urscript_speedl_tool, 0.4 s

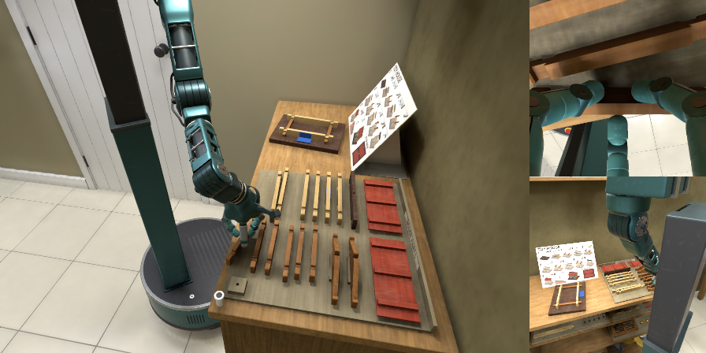R -57 666 581, 0 100 0, -82 0 -57, 29, tips 0 -22 152, 20 11 153, -20 11 152. Base. Camera 704, 0 62 78, 100 0 0

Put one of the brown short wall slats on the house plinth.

speedl(in_tool([0.000, 0.000, 0.001, -0.02, -0.01, 0.00]), a=5)
rq_move(224)
set_thumb([0.000, 0.010, 0.000])
set_index([-0.010, -0.005, -0.003])
set_middle([0.020, -0.013, -0.010])
set_base([0.000, 0.000, 0.000])
